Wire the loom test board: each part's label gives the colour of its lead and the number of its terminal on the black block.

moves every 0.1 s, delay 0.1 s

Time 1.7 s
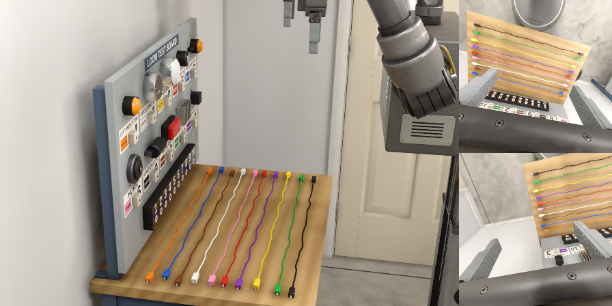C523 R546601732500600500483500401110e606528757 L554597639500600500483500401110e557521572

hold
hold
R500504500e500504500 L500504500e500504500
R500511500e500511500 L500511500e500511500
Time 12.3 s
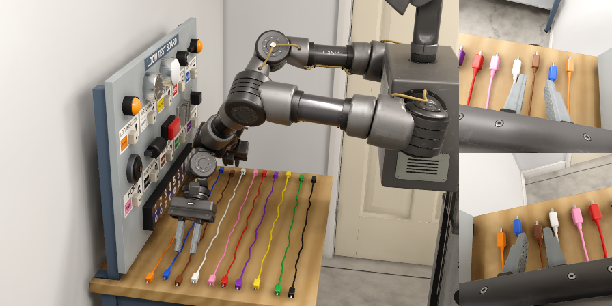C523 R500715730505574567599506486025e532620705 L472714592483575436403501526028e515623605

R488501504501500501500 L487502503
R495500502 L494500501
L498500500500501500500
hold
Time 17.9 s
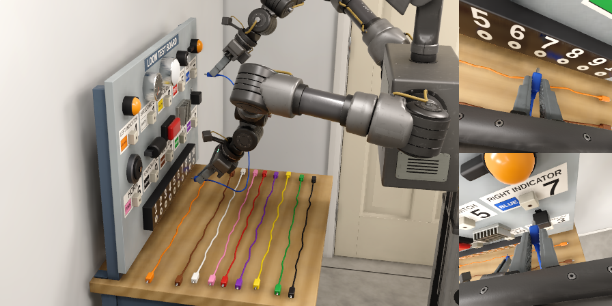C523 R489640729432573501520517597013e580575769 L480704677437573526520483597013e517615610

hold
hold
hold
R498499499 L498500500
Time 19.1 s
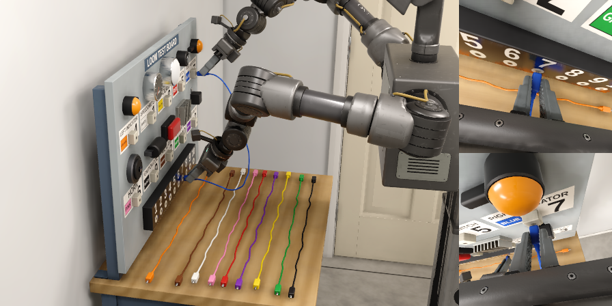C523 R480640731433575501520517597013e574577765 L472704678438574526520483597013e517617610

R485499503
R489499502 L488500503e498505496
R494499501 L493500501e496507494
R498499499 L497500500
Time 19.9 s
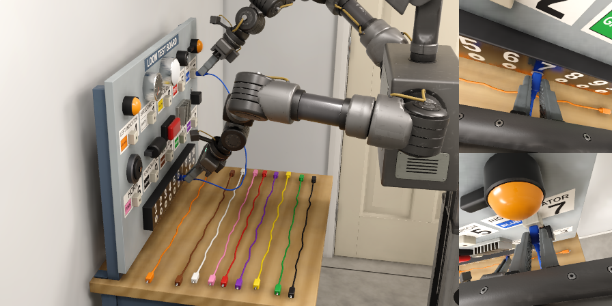C523 R480640731432573501520517597013e575577767 L472704678437573526519483597013e516619608

hold
R502499498500499500511 L501500499500500500511
hold
hold
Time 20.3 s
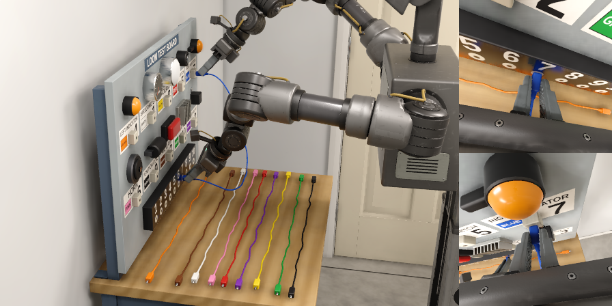C523 R480640731432573501519517597024e575577767 L472704678437573526520483597024e516619608

R501499500
R504498500 L503496499
R510494500 L509491497
R525488497e518489505 L522483493
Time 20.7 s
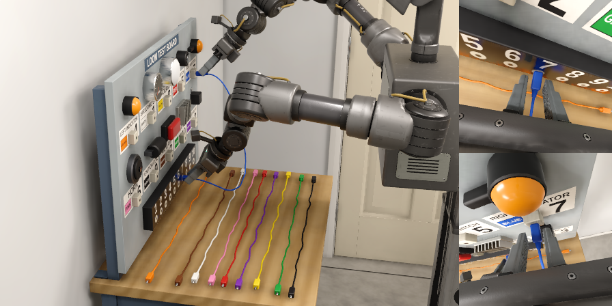C523 R481639730432573501519517597024e577576767 L473703678437573526519483597024e516617607

R544482493e530484508 L537475488
R557481490e536484510 L548470485
R560485489e536487510 L555471483
R554492490e531489507 L551478483
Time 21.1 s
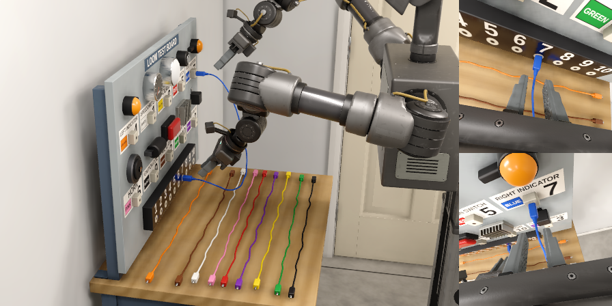C523 R502632727431573501519517597024e590570771 L491692672437573526520482596024e517607606

R543500489500501499500e521490502 L539489484e510479512
R530510489500504499508e506490494 L524497477499496500506e513474514
R515522490501509499500e486488483 L509500463499489500500e513473510
R505535492501515498500e465486468 L497501448499482499500e512472506
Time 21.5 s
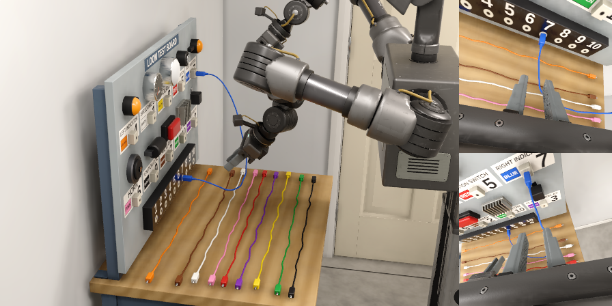C523 R515634724432573503523517596032e593566769 L502689665436573524517483597024e521598610

R500547494501520498500e447488454 L488501436499477499500e509476499
R498555496502523498500e436494442 L484501429499473499500e505480494
R499561498502524498500e429506435 L484501426499472499500e504482492
R498561500502524498500e430519434 L482501427499471500500e500488485
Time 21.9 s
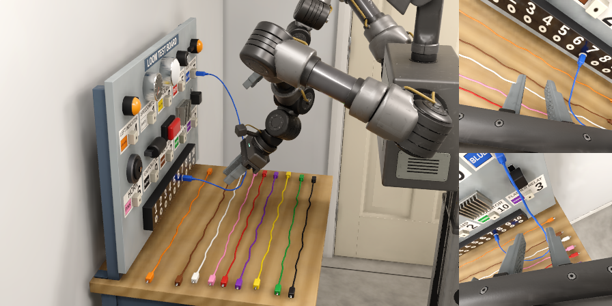C523 R515656722438574526552514584032e569564748 L498689636433574499481483597030e524589608

R495561501502524499500e436532439 L479501430499472500500e493495476
R488559503501523499500e445542449 L473506434499473499500e488505467
R480555504501522499500 L465512440499475499500
R474552506501521498500 L460519446499476500500
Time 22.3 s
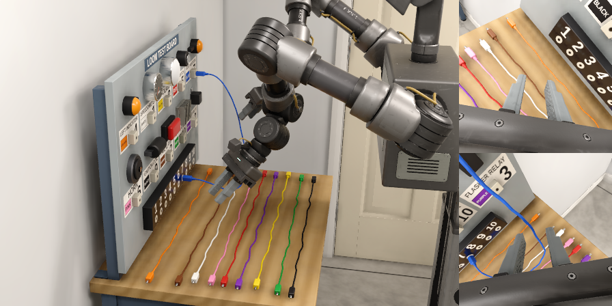C523 R512677723449575543574512567032e547580727 L489691612437574477450484585030e520590596

R471553507501520498500 L458524451499477500500e482532470
R468552508502521499500 L457528458499476500500
R465553508502522499500 L456531465499475499500
R466548507501520499500 L459533477499477500500
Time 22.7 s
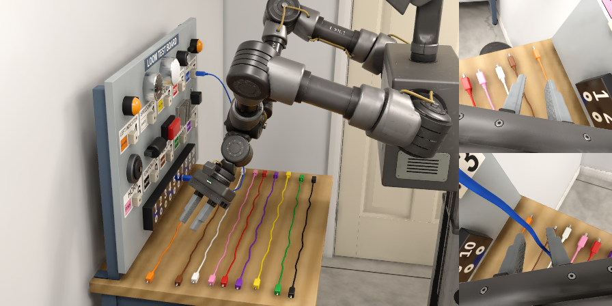C523 R500699726466574558590508542032e536602717 L472701593449574457425485564030e513604587

R469542507501517499500 L464534489499481500500e494550514
R478529506500512500500 L476528499499487500500e497545514
R488516503 L489518502
R496505501 L497509502500498501500
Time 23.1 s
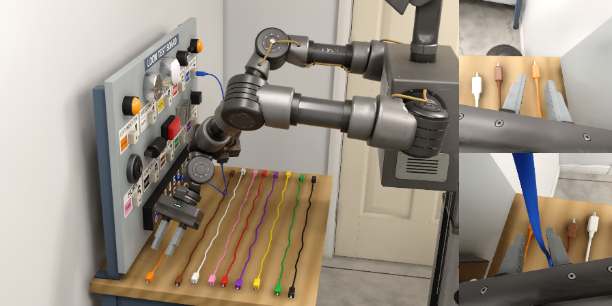C523 R488715728481574564597507522032e532618710 L459714588462574444411487544030e512621592

R500501500500500500500 L501503501
hold
hold
hold
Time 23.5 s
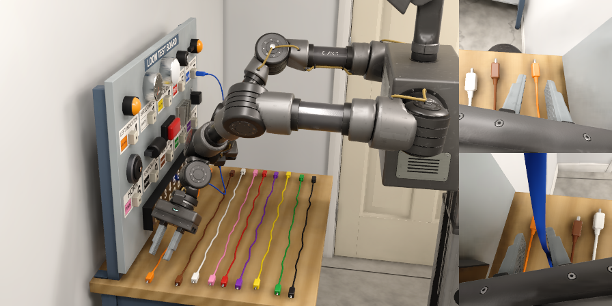C523 R488715728481574564597507522032e532619710 L460715588461573444411486544030e512622593

R502494496
R504487489
R506476479
R508467471e503472483
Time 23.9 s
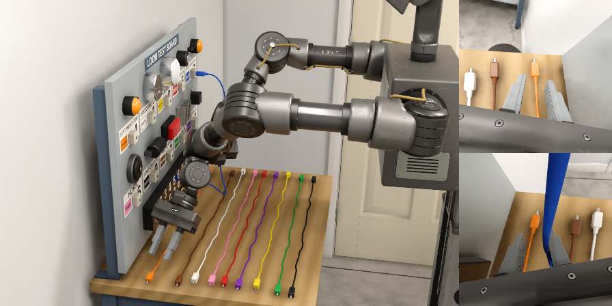C523 R489710724480574564597507522032e532616708 L459715589461573444411486544030e512622593

R511462467e504469480
R514464468e507464475
R523474475e507470480
R532485481e507474484
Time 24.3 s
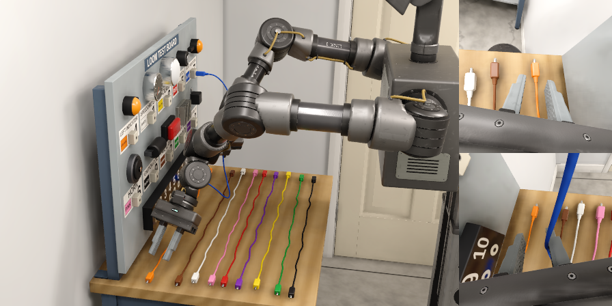C523 R494698713480574564597507522032e535602700 L459715589461574444411486544030e512622593

R539495488e506480489
R539498491e505485491
R533500494
R522501495
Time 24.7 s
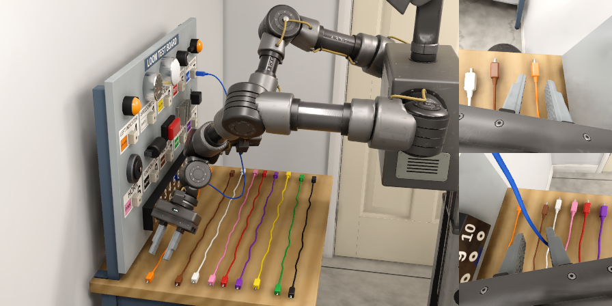C523 R510695707480574564597507522032e537596696 L460715589461574444411486544030e512622593

R510501498
hold
R501500500
hold
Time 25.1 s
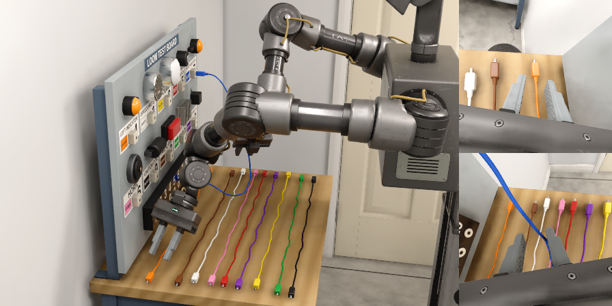C523 R513696707480574564597507522032e537596696 L459715589461574444411486544030e512622593

hold
hold
R501495496e504491491
R504489491e508483482
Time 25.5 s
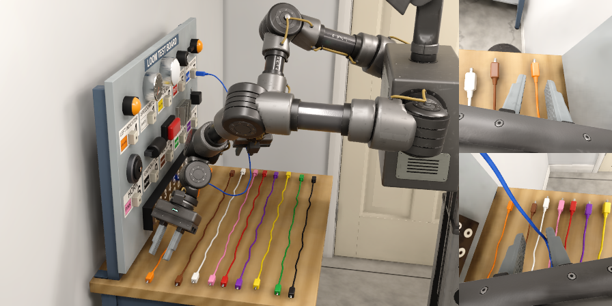C523 R513694706480574564597507522032e537595695 L459715589461574444411486544030e512622593

R515483484
R527482479
R536487481
R538494487
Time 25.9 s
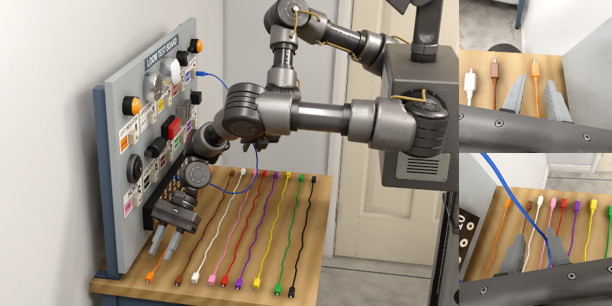C523 R524688699480574564597507522032e541588689 L460715588461574444411486544030e512622593

R532499493
R523500496
R513500498
hold
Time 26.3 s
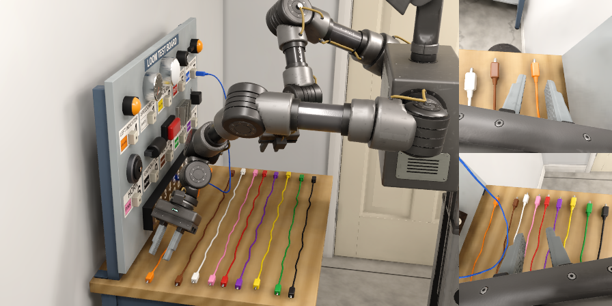C523 R532688697480574564597507522032e542587686 L459715589461574444411486544030e512622593

hold
hold
hold
hold
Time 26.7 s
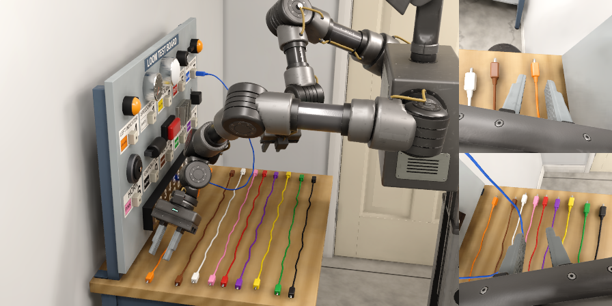C523 R532688697480574564597507522032e542587686 L459715589461574444411486544030e512622593

hold
hold
hold
hold
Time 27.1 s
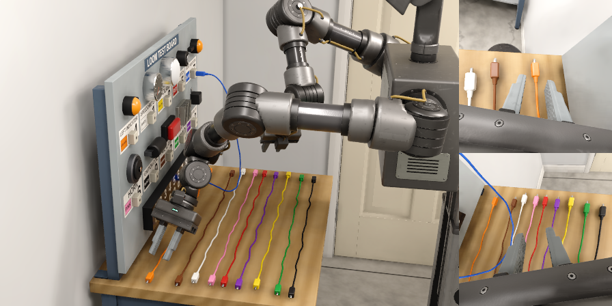C523 R532688697481574564597507522032e542587686 L459715589461574444411486544030e512622593

hold
hold
hold
hold
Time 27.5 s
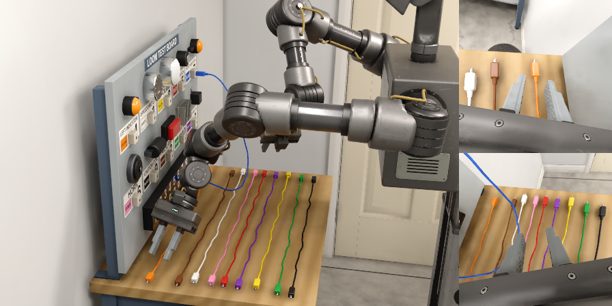C523 R532688697481574564597507522032e542587686 L459715589461574444411486544030e512622593

hold
hold
hold
hold
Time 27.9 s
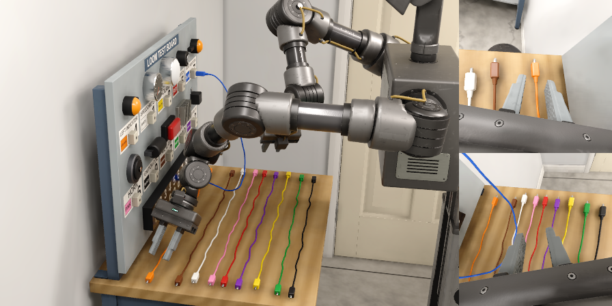C523 R532688697481574564597507522032e542587686 L459715589461574444411486544030e512622593

hold
hold
hold
hold
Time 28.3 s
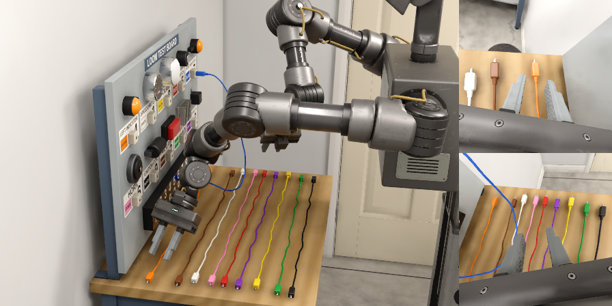C523 R532688697481574564597507522032e542587686 L459715589461574444411486544030e512622593

hold
hold
hold
hold
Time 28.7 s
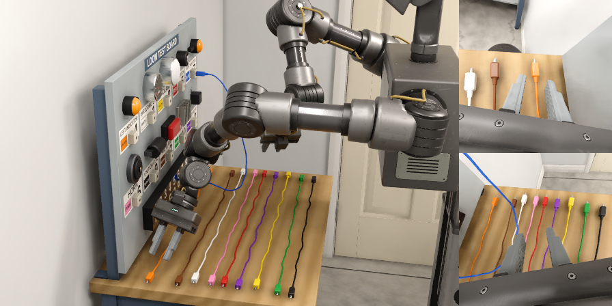C523 R532688697481574564597507522032e542587686 L459715589461574444411486544030e512622593

hold
R500504504
R500511511e496507504
R501523524
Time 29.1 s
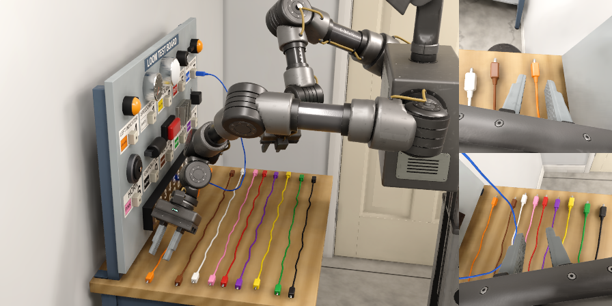C523 R532691700480574564597507522032e541588687 L459715589461574444411486544030e512622593

R501534536
R501542544
R500543546
R499541544
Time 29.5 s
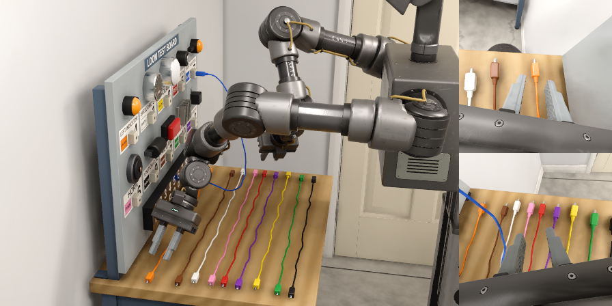C523 R532706715481574564597506522032e535602697 L459715589461574444411486544030e512622592

R495536539
R482524530e497523530
R468511520e500511527
R455503513
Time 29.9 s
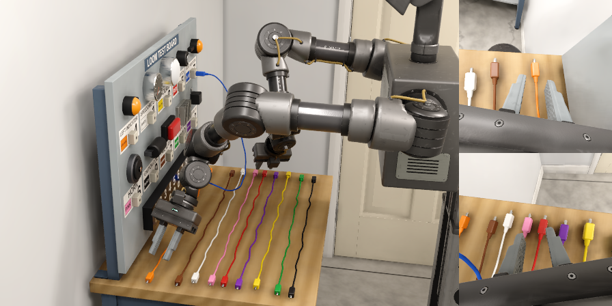C523 R525716728481574564597506522032e533611710 L460715589461574444411486544030e512622592

R448500511
R444500511
R443499509e499512508
R446500507e498518506
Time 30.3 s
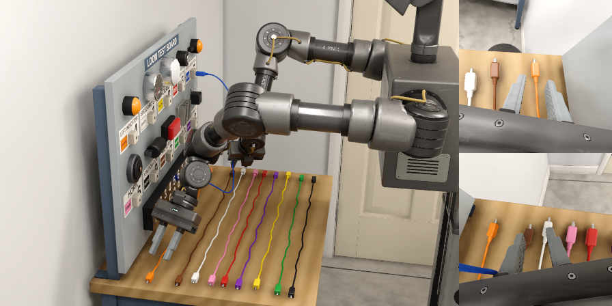C523 R501716733481574565597506521032e533614714 L459715589461574444411486544030e512622592

R453500504e498520503
R467500500500499501500e499515500
R480500498e499512499
hold
